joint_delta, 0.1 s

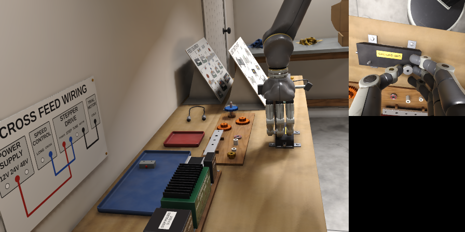R joints 40 43 34 127 -65 31 -87, 466 -71 59, 0 0 -100, -48 88 0, 20, tips 0 -20 175, 30 15 176, 0 23 179, -30 13 176. Torso joints 881. Base. Camera -36 990 520, 64 -70 -32, -76 -64 -11

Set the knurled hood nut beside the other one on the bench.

R535517541501448530271485t500509497i500500500m500490497r500500500 B500500500
